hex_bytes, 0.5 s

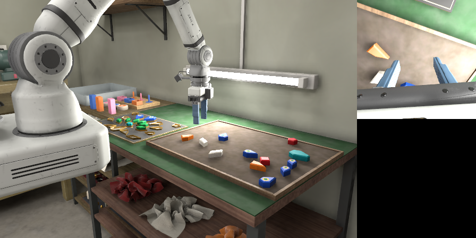R 71 287 1032, 0 100 1, 44 -1 90, 64. Base. Camera 355, -1 27 96, 100 3 0

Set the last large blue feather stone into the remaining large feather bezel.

3D86C68728017F48386B2800800800
